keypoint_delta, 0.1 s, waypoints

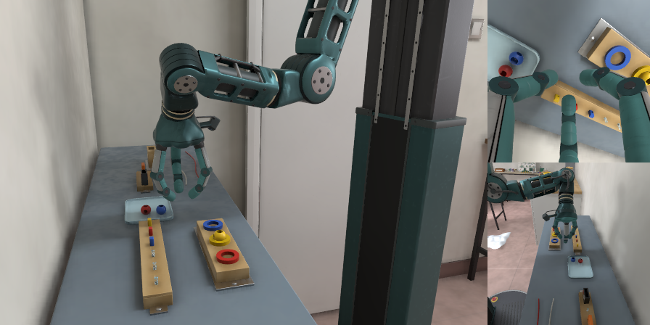R -121 264 713, 0 100 -1, 30 -1 -95, 30, tips 0 -23 152, 20 12 152, -20 12 153. Camera 347, 0 28 96, 100 -1 0

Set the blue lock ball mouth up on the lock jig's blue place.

R472506535494500502503500496t500500500i500500500m500500500
